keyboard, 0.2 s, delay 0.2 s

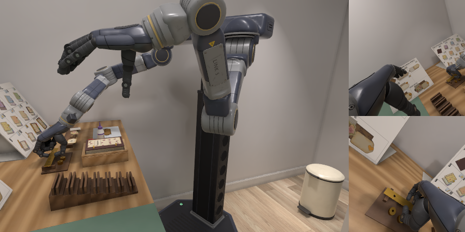R -453 346 671, -4 100 -2, -93 -4 -36, 7, tips 18 31 107, 18 61 108, 7 44 67, -9 40 59, -21 39 54. L -152 33 403, -46 87 17, 88 44 16, 96, tips 15 12 123, 21 -106 124, 4 -106 125, -13 -107 122, -28 -104 102. Base. Camera 371, 0 25 97, 100 -2 0

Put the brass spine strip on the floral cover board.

R> d14 r17 q6 x7 middle 0 0 -2 ring -1 1 -1
